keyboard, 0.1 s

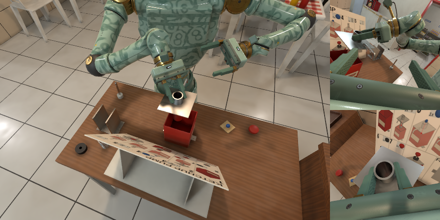R 33 489 401, 33 60 -73, -92 3 -40, 37. L 158 445 543, -95 7 -29, -30 -23 93, 110. Camera 732, -2 81 58, 100 2 0

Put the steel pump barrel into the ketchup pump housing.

R> a1 f18 w3 x10
